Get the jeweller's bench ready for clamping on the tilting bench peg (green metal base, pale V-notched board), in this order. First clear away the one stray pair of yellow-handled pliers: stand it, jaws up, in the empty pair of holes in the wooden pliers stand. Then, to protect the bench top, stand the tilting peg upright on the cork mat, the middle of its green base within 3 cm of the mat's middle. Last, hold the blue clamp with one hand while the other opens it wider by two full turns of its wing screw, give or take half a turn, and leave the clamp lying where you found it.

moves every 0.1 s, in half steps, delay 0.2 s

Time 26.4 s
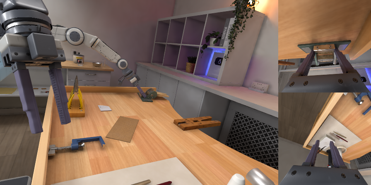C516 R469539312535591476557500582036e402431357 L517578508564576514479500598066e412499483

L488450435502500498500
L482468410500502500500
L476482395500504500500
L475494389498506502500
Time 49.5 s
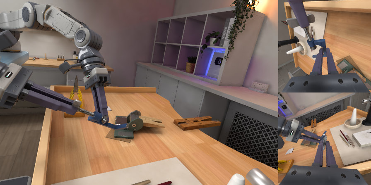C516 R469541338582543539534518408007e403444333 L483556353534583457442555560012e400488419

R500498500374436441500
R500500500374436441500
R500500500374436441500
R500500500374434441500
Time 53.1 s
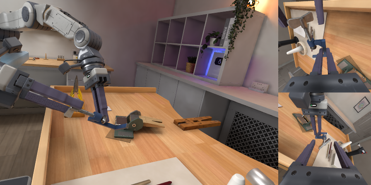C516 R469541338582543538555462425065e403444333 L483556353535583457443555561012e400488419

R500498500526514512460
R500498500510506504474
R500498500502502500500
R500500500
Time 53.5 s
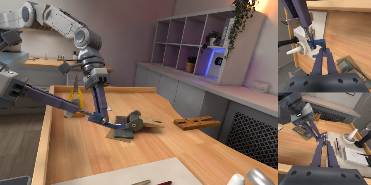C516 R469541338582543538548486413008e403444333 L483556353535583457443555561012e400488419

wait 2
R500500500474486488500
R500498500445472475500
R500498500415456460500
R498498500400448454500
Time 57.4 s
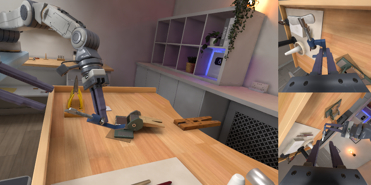C516 R456534332582542538505428569032e392439333 L481558356537586465445550567012e398485417

L472530538542506489500
L472528536542506489500
L472528536541506486500
L474530534540506488500
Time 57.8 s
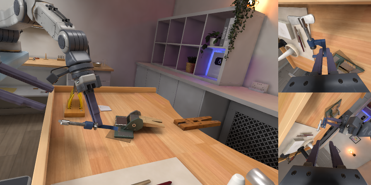C516 R456534332582542538505428569032e392439333 L476564362541590485450536579012e394483413

L473540530536506490500
L474550524532506491500
L477558515521504493500
L483558505
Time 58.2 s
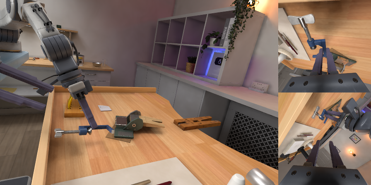C516 R456534332582542538505428569032e392439333 L472569367547588503455520587012e391484409

L490546500
L494530499
L498516500
L498512500
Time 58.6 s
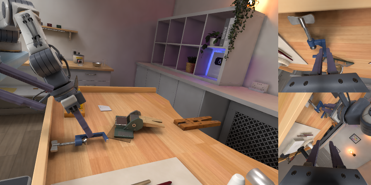C516 R456534332582542538505428569032e392439333 L469578368549587509457515589012e391489407

hold
hold
L500502500
hold
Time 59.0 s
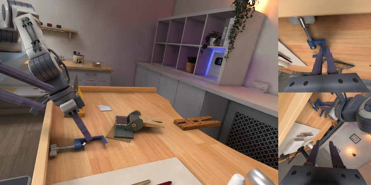C516 R456534332582542538505428569032e392439333 L469580368549587509457515589012e391490407

hold
L500502500500500500510
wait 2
R500498500
hold
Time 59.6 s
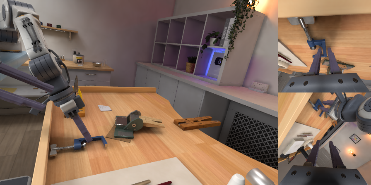C516 R456534332582542538505428569032e392439333 L469580368549587509457515589022e391490407

L498490500
L494478499500500500507
L488458498
L480440497502500500523
L475422494
L469410493502500500518
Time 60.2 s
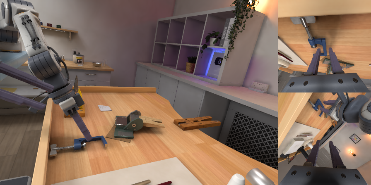C516 R456534332582542538505428569032e392439333 L468576368549587509457515589043e390485407

L464402494500500500500
L464406494
L474432496
L486464498
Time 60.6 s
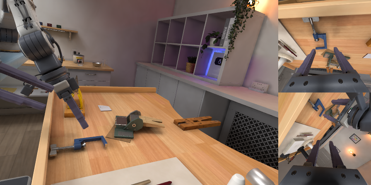C516 R456534332582542538505428569032e392439333 L463562367549587509457515589064e385472408

hold
hold
hold
hold
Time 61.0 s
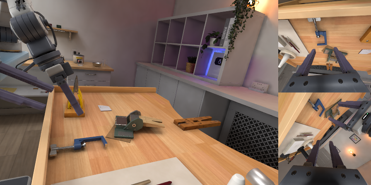C516 R456534332582542538505428569032e392439333 L461555366549587509457515589064e383469409

hold
hold
hold
hold
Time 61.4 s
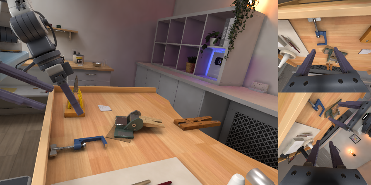C516 R456534332582542538505428569032e392439333 L461555366549587509457515589064e383469408

hold
hold
hold
hold
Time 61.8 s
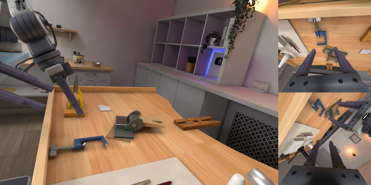C516 R456534332582542538505428569032e392439333 L461555366549587509457515589064e383469408

done
